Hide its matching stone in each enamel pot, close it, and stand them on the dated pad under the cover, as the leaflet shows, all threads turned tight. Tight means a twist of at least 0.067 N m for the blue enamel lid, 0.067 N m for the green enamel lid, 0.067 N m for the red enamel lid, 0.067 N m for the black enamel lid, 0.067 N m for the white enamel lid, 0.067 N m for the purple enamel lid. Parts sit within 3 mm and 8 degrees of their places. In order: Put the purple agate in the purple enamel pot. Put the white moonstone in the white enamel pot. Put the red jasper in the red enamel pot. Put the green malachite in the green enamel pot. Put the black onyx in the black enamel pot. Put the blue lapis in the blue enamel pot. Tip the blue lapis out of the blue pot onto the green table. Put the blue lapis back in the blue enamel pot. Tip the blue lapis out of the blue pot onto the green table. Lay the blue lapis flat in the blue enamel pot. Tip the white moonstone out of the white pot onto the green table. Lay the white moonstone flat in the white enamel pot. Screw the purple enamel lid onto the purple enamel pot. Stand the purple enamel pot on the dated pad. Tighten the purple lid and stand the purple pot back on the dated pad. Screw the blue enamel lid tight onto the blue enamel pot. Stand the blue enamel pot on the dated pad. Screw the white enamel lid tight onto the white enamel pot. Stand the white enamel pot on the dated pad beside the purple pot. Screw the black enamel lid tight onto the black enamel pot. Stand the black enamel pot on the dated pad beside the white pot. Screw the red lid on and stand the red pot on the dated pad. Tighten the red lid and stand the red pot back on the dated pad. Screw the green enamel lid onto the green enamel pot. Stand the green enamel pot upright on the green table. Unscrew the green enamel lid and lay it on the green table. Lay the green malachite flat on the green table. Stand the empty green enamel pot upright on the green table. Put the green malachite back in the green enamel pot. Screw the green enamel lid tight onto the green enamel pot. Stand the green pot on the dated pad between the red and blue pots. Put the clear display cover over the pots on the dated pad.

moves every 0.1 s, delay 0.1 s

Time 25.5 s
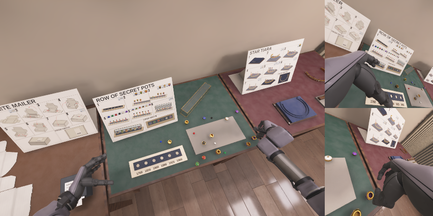C561 R634701325501600500557500582011t515528609i523565610m505543574r489540566l473538559e626627227 L443661269583543535548477415096t515512623i526395624m505394625r484394622l460398603e433644150 E483560

R447509490
R449509490
R449509490
R449509490500499501500
R449509490
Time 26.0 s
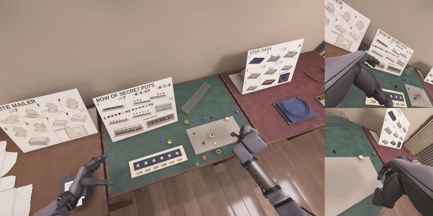C561 R607706320501600500557500582011t515528609i523565610m505543574r489540566l473538559e609642220 L443661269583543535548477415096t515512623i526395624m505394625r484394622l460398603e433644150 E483560

R450509490
R452510490
R455511491
R466510493
R476508495
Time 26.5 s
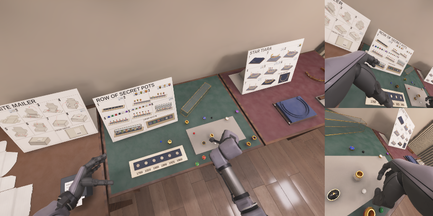C561 R583711314500600500557500582011t515528609i523565610m505543574r489540566l473538559e585652214 L443661269583543535548477415096t515512623i526395624m505394625r484394622l460398603e433644150 E483560

R488504497
hold
R500500501
hold
hold
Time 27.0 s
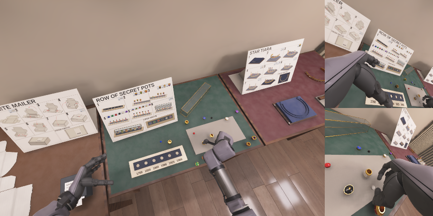C561 R578712313500600500557500582011t515528609i523565610m505543574r489540566l473538559e577654213 L443661269583543535548477415096t515512623i526395624m505394625r484394622l460398603e433644150 E483560

hold
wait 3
R500505499
R500509499
R500512499
R500510500
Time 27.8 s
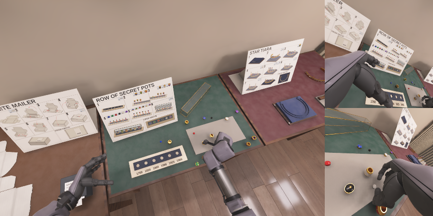C561 R578715313500600500557500582011t515528609i523565610m505543574r489540566l473538559e577654213 L443661269583543535548477415096t515512623i526395624m505394625r484394622l460398603e433644150 E483560

R500509500
R500507500
R500506500
R500504500
hold
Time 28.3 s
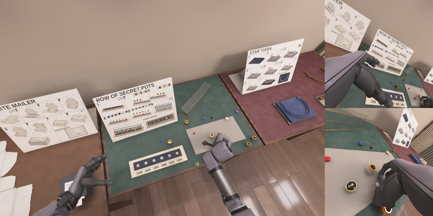C561 R578718313500600500557500582011t515527608i522565610m505543574r489540566l473538559e576654213 L443661269583543535548477415096t515512623i526395624m505394625r484394622l460398603e433644150 E483560

hold
R499500500t500503500i499497500
R499497500t500504500i499495500
Rt500504500
Rt500503500i499495500
Rt500502500i499495500
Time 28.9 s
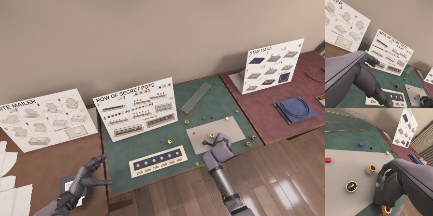C561 R578718313500600500557500582005t515531608i522560610m505543574r489540566l473538559e576654213 L443661269583543535548477415096t515512623i526395624m505394625r484394622l460398603e433644150 E483560

Rt500502500i499495500
Rt500503500i499495500
Rt500504500i499495500
R500499499t501501499i500498499
R500494499t501504498i500497497m500500499r500500498l500500499
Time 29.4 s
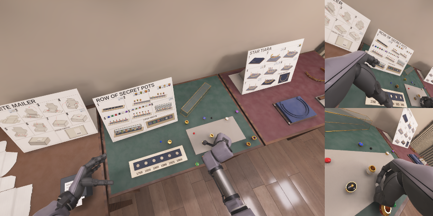C561 R578718313500600500557500582000t515533609i521554611m505543574r489540566l473538559e576654213 L443661269583543535548477415096t515512623i526395624m505394625r484394622l460398603e433644150 E483560

R499488500500499500500t501504497m500500497r500500497l500500497
R498482505500493500500t501507497i500494497r500500497
R496480511500485500500m500500497r500500497l500500498
R494482518500475500500t501508497i499493496m500500497r500500497l500500498
R492488522500469500500i499492496m500500497r500500497l500500498
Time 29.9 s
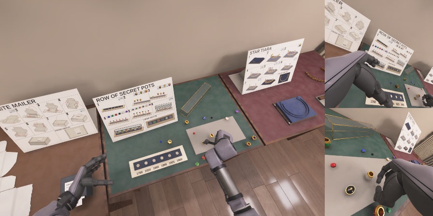C561 R577710316500600500544500590000t515534609i521554610m505543570r489540562l473538556e579653213 L443661269583543535548477415096t515512623i526395624m505394625r484394622l460398603e433644150 E483560

R492494521500471500500
R494499518500478500500m500500497r500501497l500501498
R496501510500488500500
Rm500500497r500501498l500501498
hold
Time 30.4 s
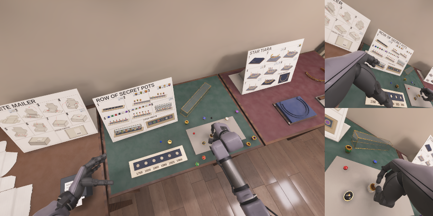C561 R574708324501600500508500600000t515533609i521553610m505543566r488541557l473539553e585652220 L443661269583543535548477415096t515512623i526395624m505394625r484394622l460398603e433644150 E483560

Rm500501498r500501499l500501498
hold
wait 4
R500504500
R499507501500500501500
R499508501
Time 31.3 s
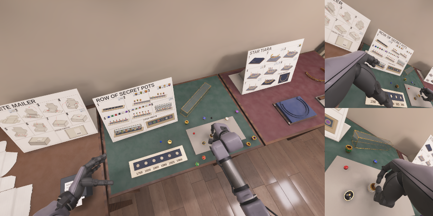C561 R574709324500600500508500600000t515533609i521553610m505544563r488542556l472540551e585652220 L443661269583543535548477415096t515512623i526395624m505394625r484394622l460398603e433644150 E483560

R500506501
R500505500
R500504500
R500503500
R500502500
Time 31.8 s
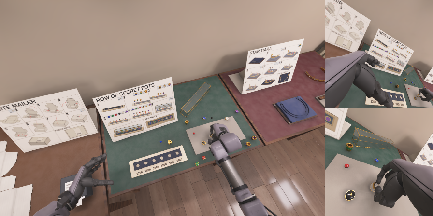C561 R573712324499600500508500600000t515533609i521553610m505544563r488542556l472540551e584653220 L443661269583543535548477415096t515512623i526395624m505394625r484394622l460398603e433644150 E483560

hold
hold
Rt501504498i500496497
Rt501500500i500499500
Rt500499500i500501500
Rt500499500
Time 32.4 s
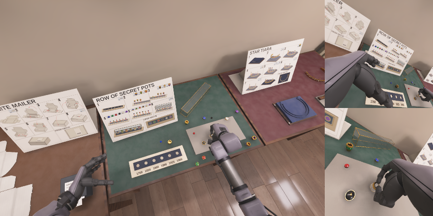C561 R573712325499600500508500600001t515533609i521553610m505544563r488542556l472540551e584653220 L443661269583543535548477415096t515512623i526395624m505394625r484394622l460398603e433644150 E483560

Rt500498500i500502500
Ri500502500
Rt500493501i501507501m500500501
Rt500490501i501513500m500499505r500498505l500499504
Rt500489501i501514499m500500506r500499505
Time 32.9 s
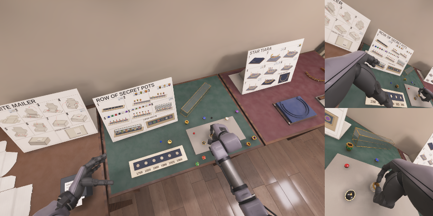C561 R573712325499600500508500600007t515529609i522558610m505544564r488542556l472539551e584653220 L443661269583543535548477415096t515512623i526395624m505394625r484394622l460398603e433644150 E483560

Rt500493499i500506499m500500506r500499505l500499505
Rt500499499i500499500m500500506r500499505l500499504
Rt500504499l500499504
R500495501t500506499r500500503
R501487502t500505500m500500501
